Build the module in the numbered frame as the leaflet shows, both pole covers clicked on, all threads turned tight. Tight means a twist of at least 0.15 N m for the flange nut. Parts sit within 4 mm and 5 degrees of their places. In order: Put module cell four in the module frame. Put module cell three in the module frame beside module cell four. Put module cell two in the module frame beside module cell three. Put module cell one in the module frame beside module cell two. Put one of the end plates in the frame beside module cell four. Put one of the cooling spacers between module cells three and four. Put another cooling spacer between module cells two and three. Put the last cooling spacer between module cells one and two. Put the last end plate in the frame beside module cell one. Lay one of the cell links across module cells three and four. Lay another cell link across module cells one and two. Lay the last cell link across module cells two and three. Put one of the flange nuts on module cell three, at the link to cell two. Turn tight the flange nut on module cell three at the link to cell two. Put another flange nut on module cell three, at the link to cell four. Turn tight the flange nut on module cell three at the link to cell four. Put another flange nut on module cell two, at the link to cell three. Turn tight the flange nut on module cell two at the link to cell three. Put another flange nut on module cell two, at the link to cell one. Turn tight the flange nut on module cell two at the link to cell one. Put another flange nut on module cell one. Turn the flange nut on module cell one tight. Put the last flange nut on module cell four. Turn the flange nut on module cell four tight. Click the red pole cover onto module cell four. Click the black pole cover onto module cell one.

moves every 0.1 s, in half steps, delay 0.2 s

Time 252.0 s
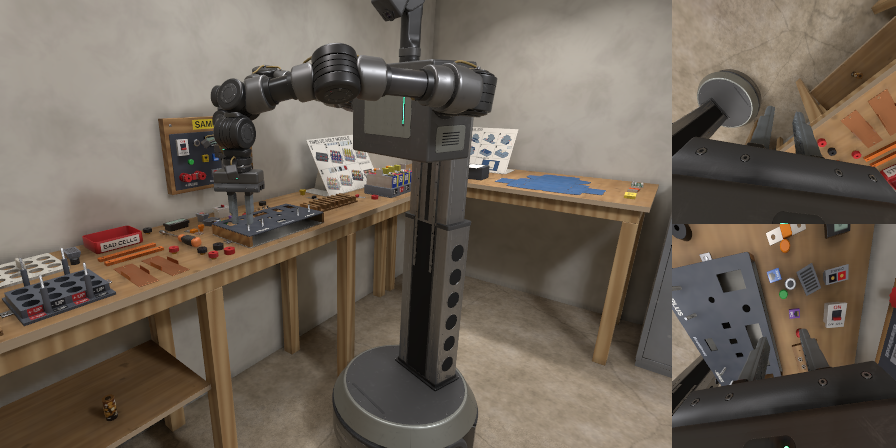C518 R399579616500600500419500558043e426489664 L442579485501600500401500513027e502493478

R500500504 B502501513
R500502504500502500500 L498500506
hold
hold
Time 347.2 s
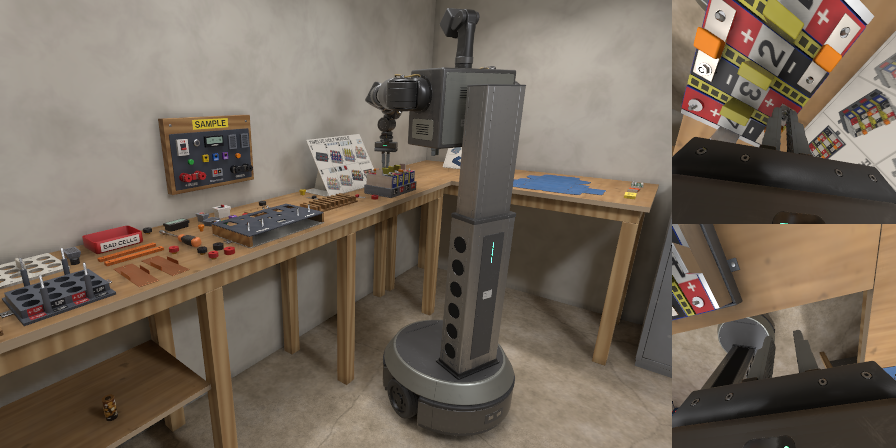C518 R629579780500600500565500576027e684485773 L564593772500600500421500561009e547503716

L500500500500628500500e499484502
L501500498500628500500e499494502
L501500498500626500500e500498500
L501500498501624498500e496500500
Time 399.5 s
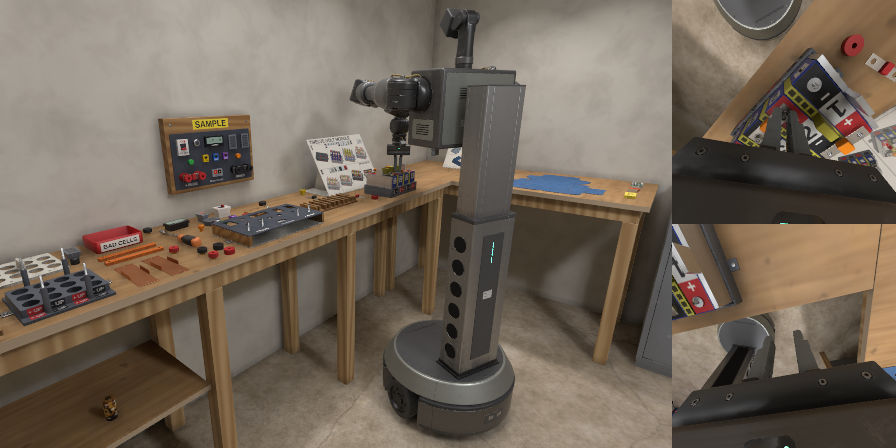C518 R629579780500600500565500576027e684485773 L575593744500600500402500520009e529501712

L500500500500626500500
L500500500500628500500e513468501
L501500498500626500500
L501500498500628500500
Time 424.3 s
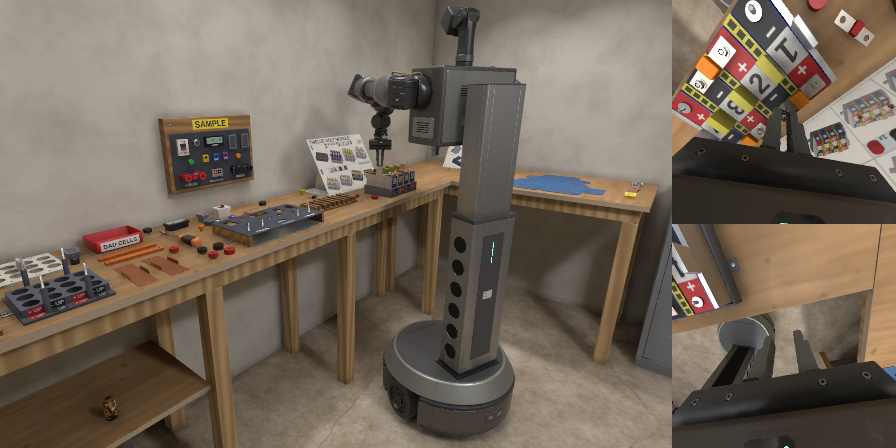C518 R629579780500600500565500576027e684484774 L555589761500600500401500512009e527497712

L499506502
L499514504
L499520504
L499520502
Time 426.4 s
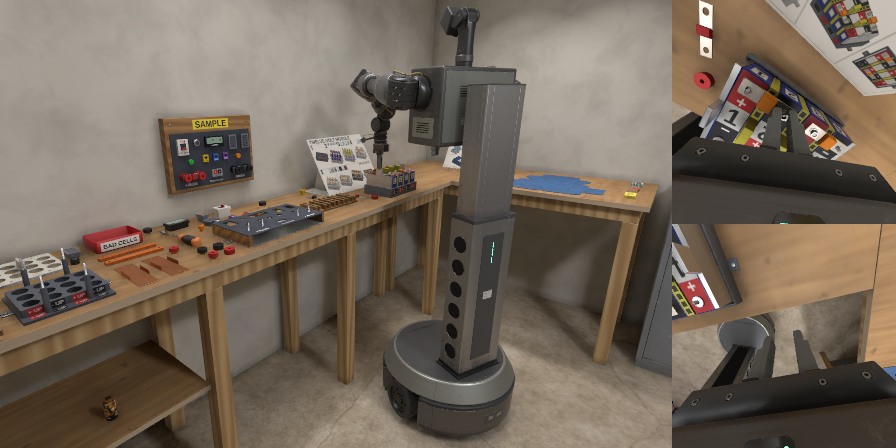C518 R629579780500600500565500576027e684484774 L555592762500600500558500581009e531492712

L498500499500630500500e500500500
L498500499500630500500e498500499
L498500499500630500500e498504499
L498500499500630500500e500500500
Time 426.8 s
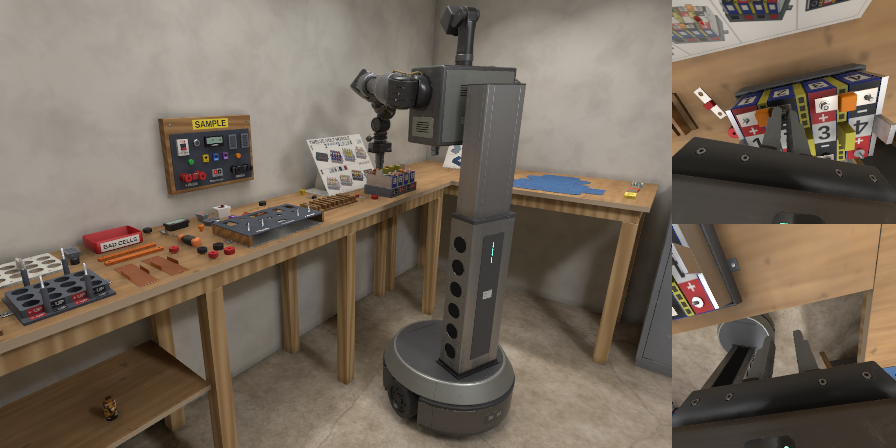C518 R629579780500600500565500576027e684485774 L555592762500600500598500520009e531493712

L498500499500630500500e500498500
L498500499500628500500e500498500
L498500499500628500500e500502500
L498500499500620500500e500504500
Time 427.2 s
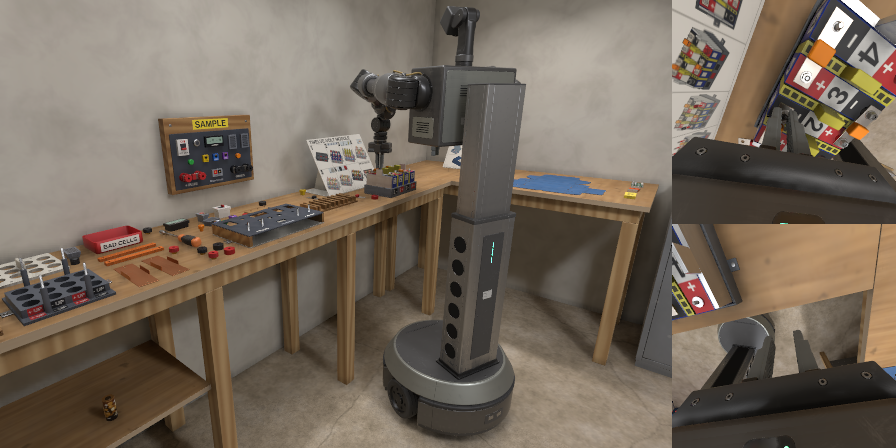C518 R629579780500600500565500576027e684484774 L555592762500600501572500431009e531492712

L498500499500580500500
hold
L498500499500508500500
hold
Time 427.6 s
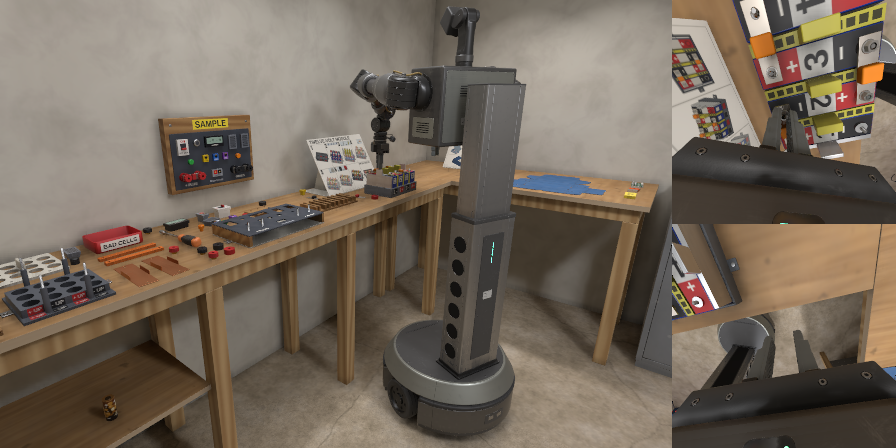C518 R629579780500600500565500576027e684485774 L555592762500600501534501406009e530493712

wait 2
L498500499499498502510
L498500499499500502505
L498500499500500500500
hold
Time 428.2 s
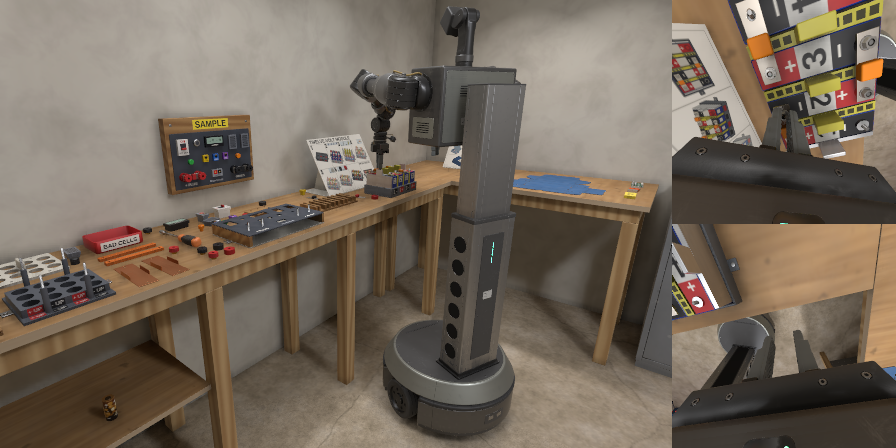C518 R629579780500600500565500576027e684484774 L555592762500600500534500406009e531493712

hold
hold
hold
hold
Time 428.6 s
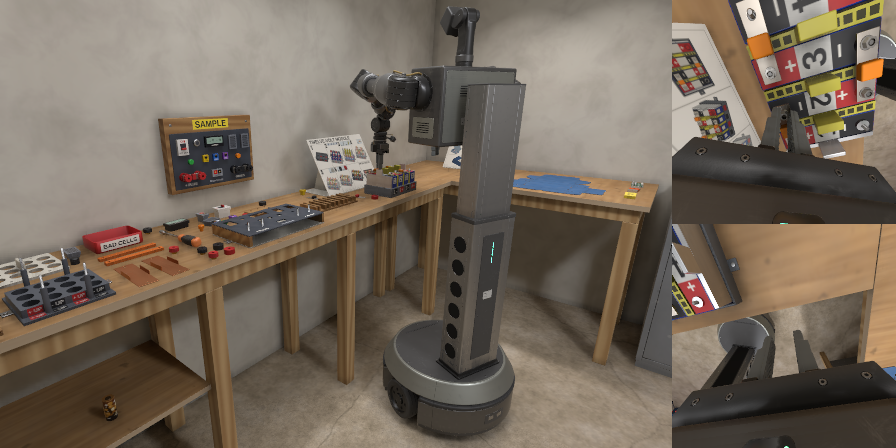C518 R629579780500600500565500576027e684485774 L554593762500600500534500406014e530493712

L502498501500474500500
L500496500500426500500
L500494500500386500500
L501492498500366500500
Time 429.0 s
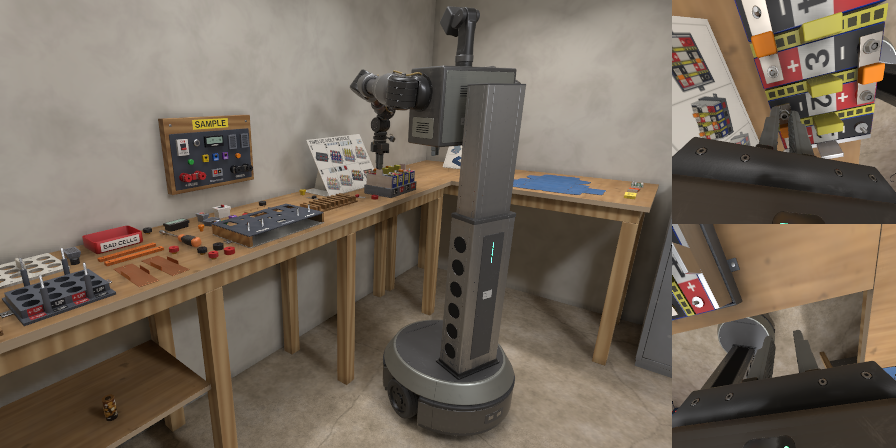C518 R629579780500600500565500576027e684485774 L555592762500600500551501414014e530494712

L500492500500364500500
L501496498500364500500e490526498
L500500500500366500500e496516500
L501500498500364500500e498506499
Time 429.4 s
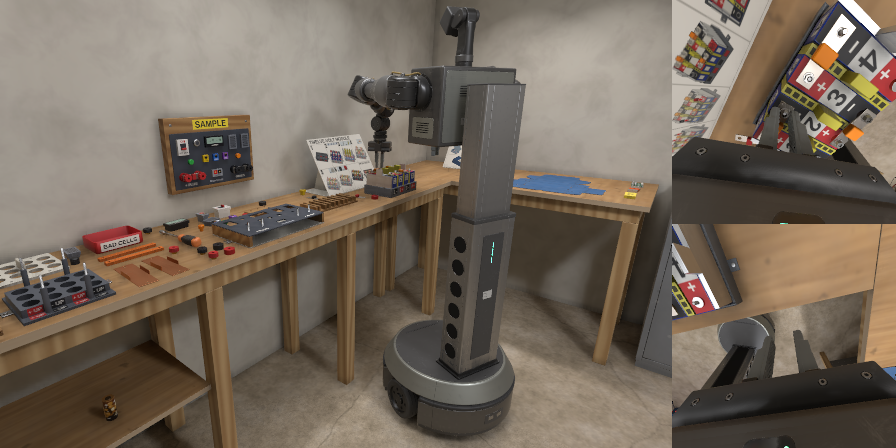C518 R629579780500600500565500576027e684485774 L554591762500600500599500485014e527499712

L500500500500364500500e499498502
L501500498500364500500e500500500
L500500500500366500500e499500502
L500498500500366500500e499500502
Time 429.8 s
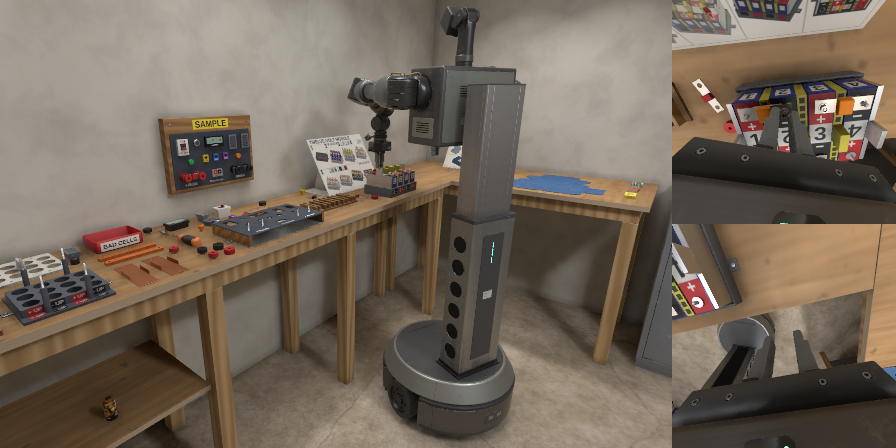C518 R629579780500600500565500576027e684485774 L555591762500600500574500567014e527500712

L498500499500366500500e501498503
L500498500500364500500e500498500
L501504498500366500500e500506500
L501512498498366499500e504510501
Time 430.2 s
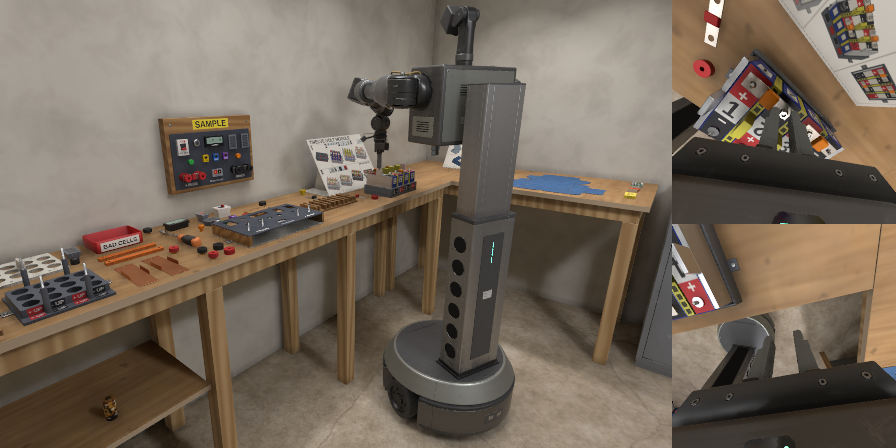C518 R629578780500600500565500576027e684484774 L554591762500600501494499600014e527499712

L500508500500364500500e502504501
L500508500500364500500e502504501
L500502500500382500500e499502502
L500496500500410500500
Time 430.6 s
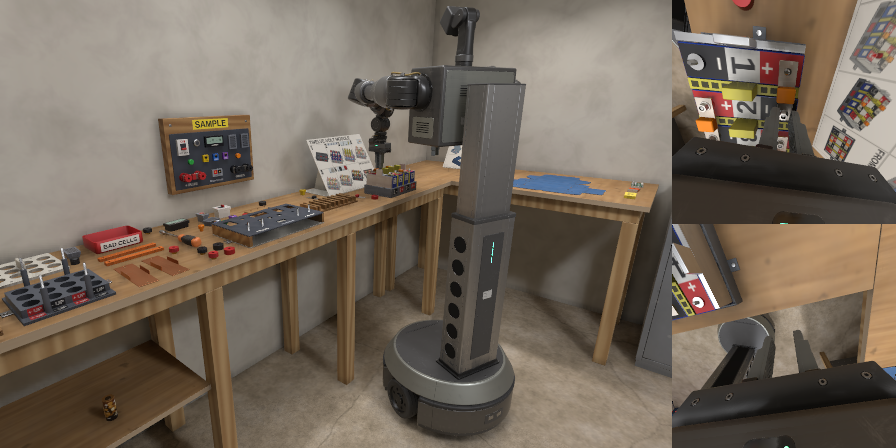C518 R629579780500600500565500576027e684485774 L555593762500600500418499558014e527501712

L501500498500444500486
L500500500500474500500
hold
hold
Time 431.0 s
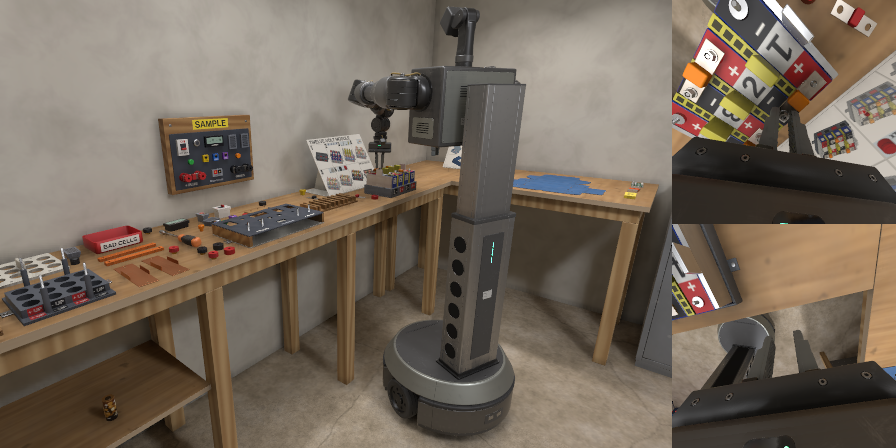C518 R629579780500600500565500576027e684485774 L555593762500600500402500517014e527502712

hold
hold
L498500499500526500500
L498500499500570500500e504480501
L498500499500608500500
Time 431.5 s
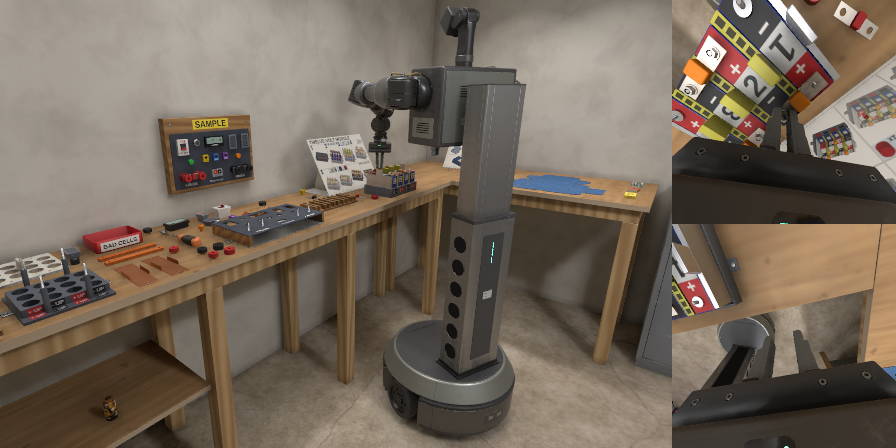C518 R629579780500600500565500576027e684485774 L555592762500600500402500521009e527502712

L498500499500624500500
L498500499500628500500e510466502
L498500499500628500500
L498500499500628500500
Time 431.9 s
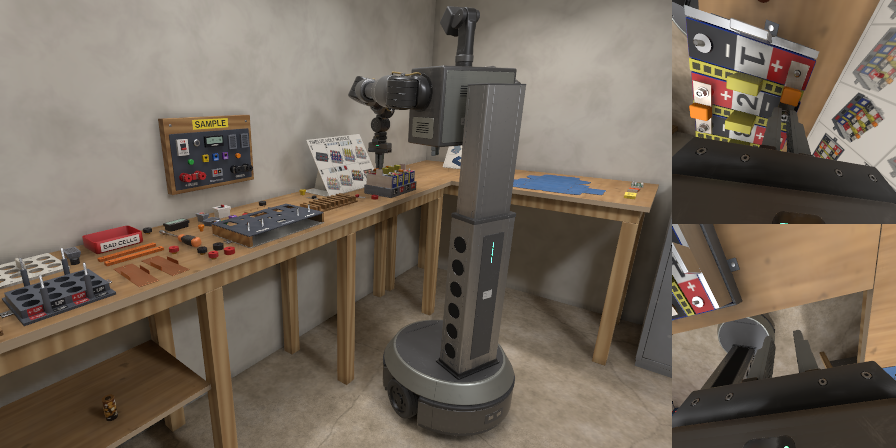C518 R629579780500600500565500576027e684485774 L555593762500600500443500582009e529497712

L498500499500626500500e508486501
L498500499500628500500e502496501
L498500499500626500500e500498500
L498500499500626500500e500500500
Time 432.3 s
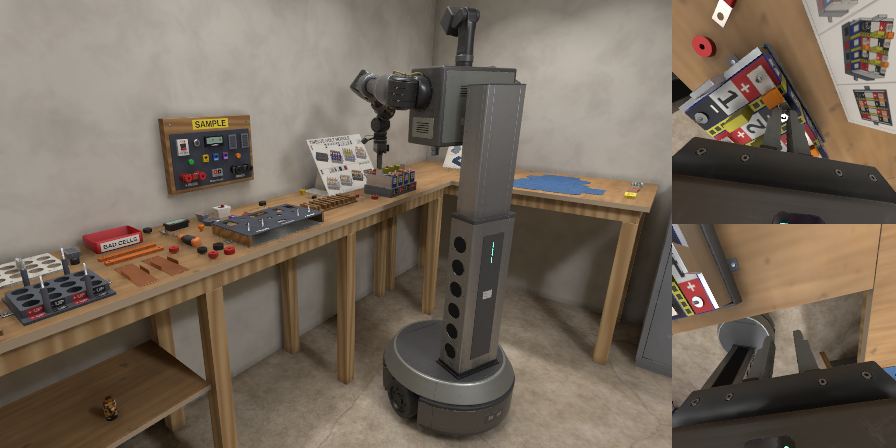C518 R629579780500600500565500576027e684484774 L555593762500600500513500599009e530493712

L498500499500626500500e500502500
L498500499500628500500e500500500
L498500499500626500500e500498500
L498500499500626500500e502500501
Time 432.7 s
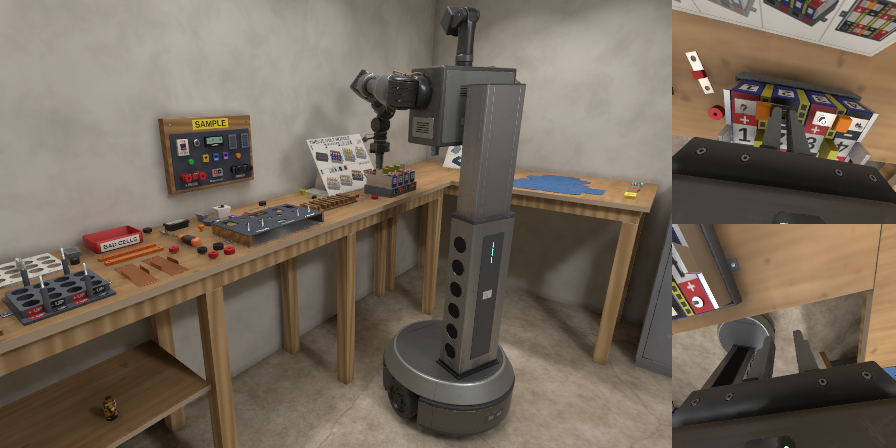C518 R629579780500600500565500576027e684484774 L555593762500600500583500556009e531493712

L498500499500626500500e502504501
L498500499500626500500e500500500
L498500499500626500500e500498500
L498500499500626500500e500498500
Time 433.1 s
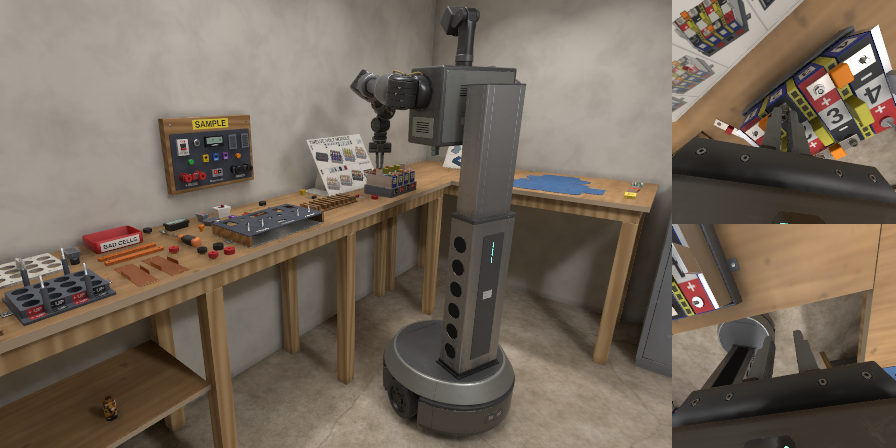C518 R629579780500600500565500576027e684484774 L555593762500600500594500466009e531493712

L498500499500628500500e500500500
L498500499500602500500
L498500499500558500500
hold
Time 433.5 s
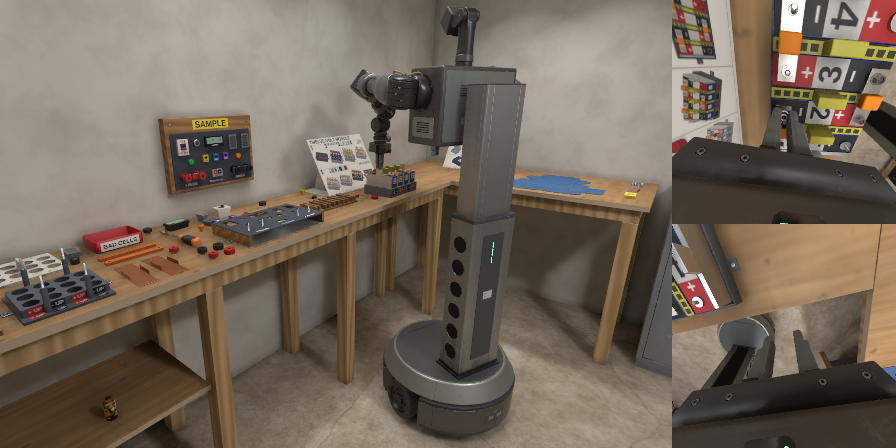C518 R629579780500600500565500576027e684485774 L555593762500600500548500412009e531493712

hold
hold
L498500499500500500510
L498500499500500500505
hold
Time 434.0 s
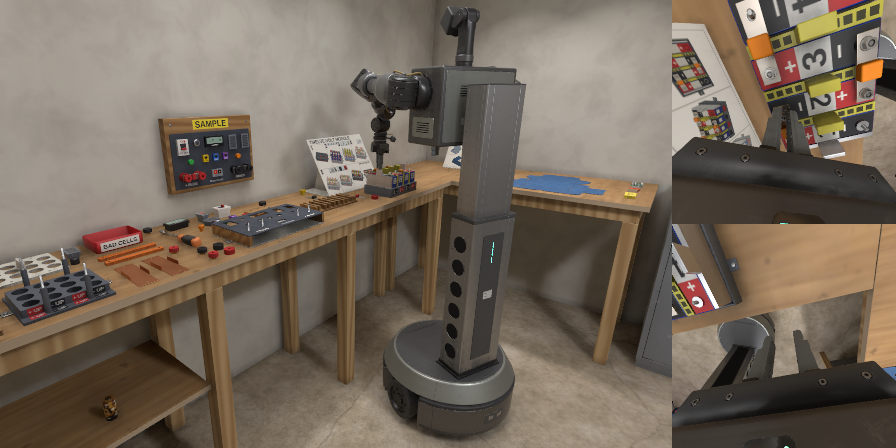C518 R629579780500600500565500576027e684484774 L555593762500600500534500406009e531492712

hold
L500498500500472500500
L500494500499426502500
L500492500499386502500
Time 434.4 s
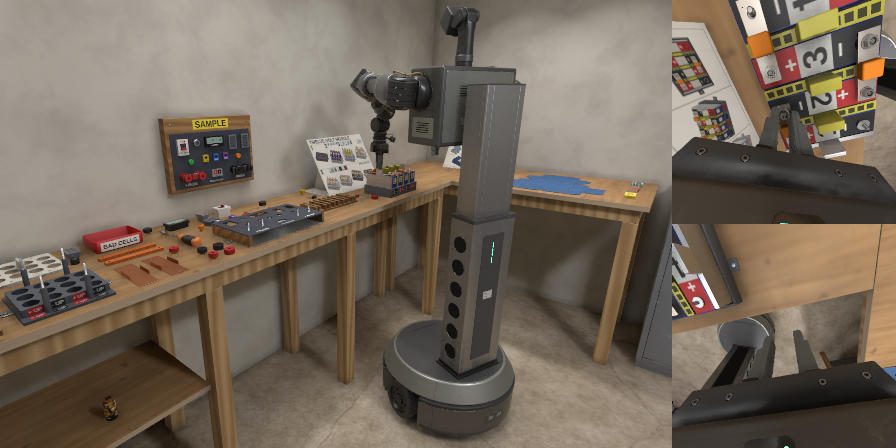C518 R629579780500600500565500576027e684484774 L554593762500600500535500406014e531492712

L500492500500370500500
L500494500502366501500
L501496498500366500500
L501498498500364500500e492518499
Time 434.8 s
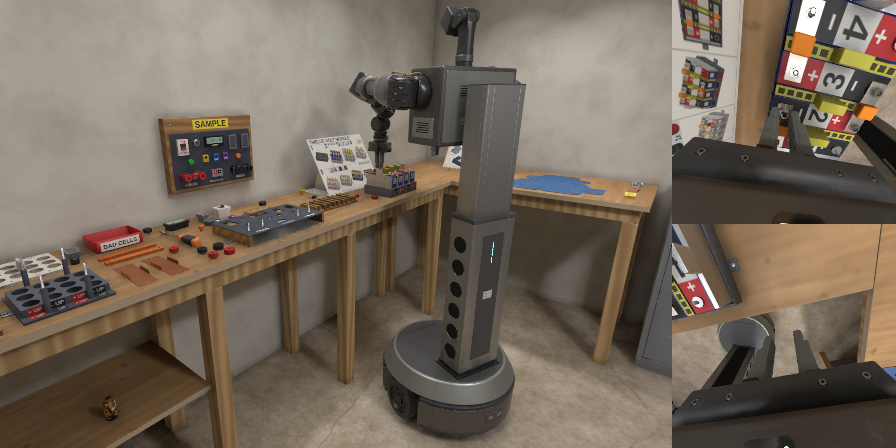C518 R629579780500600500565500576027e684484774 L554591762500600500593500463014e528497712

L500500500500364500500e498508499
L500500500499366502500e503502503
L500500500499366502500e503502503
L501500498500366500500e498500499
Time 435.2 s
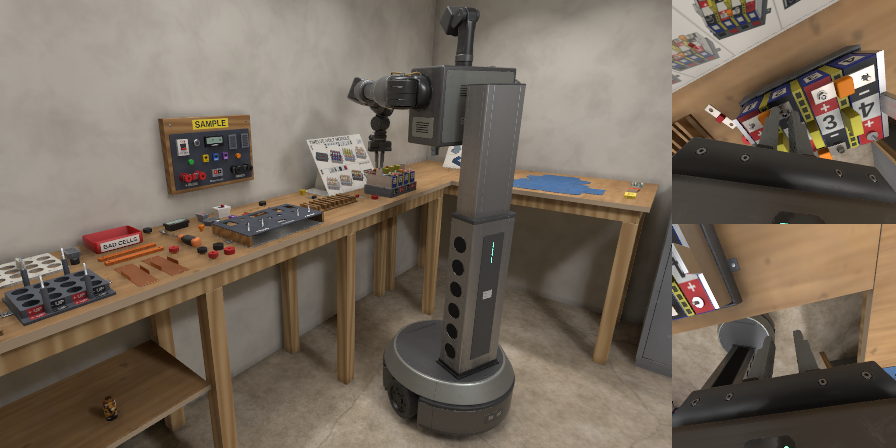C518 R629579780500600500565500576027e684484774 L554591762500600500592500540014e527500712

L500500500500364500500e499496502
L500498500500364500500e500500500
L500500500500366500500e500502500
L501504498500366500500e498504499
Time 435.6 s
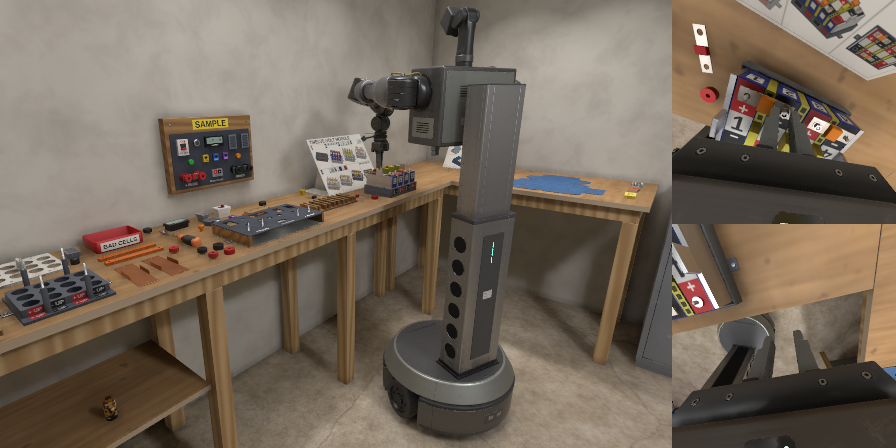C518 R629579780500600500565500576027e684484774 L554591762500600500516500599014e527500712

L500508500500364500500e500506500
L500510500500364500500e502506501
L500506500500364500500e501502503
L499504497500380500500
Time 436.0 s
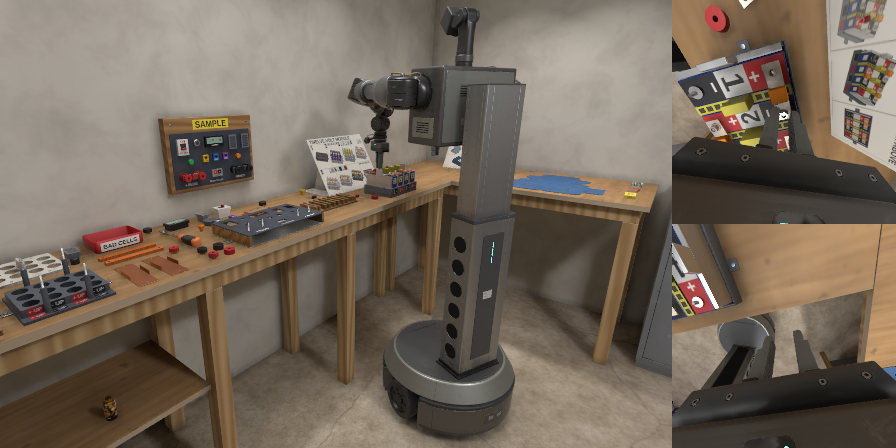C518 R629579780500600500565500576027e684484774 L555592762500600500442500582014e527501712

L501500498500410500500e500498500
L500500500500444500486
hold
hold
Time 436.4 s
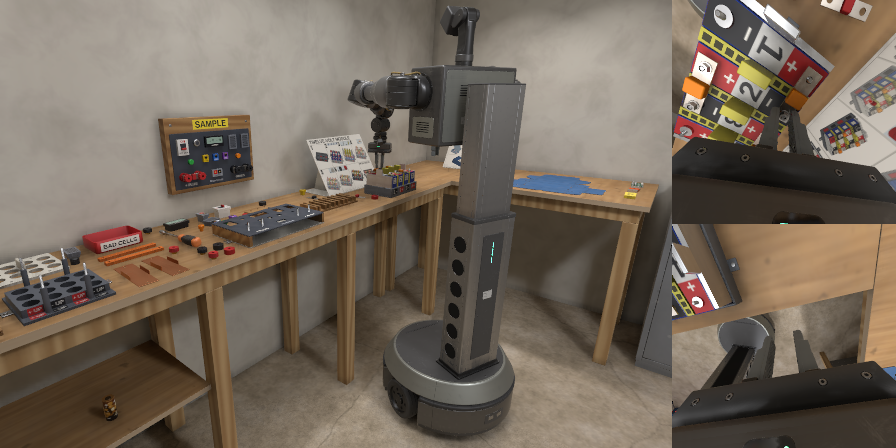C518 R629579780500600500565500576027e684484774 L554593762500600500403500523014e527501712

L498500499500500500500
L498500499500524500500
L498500499500568500500
L498500499500608500500
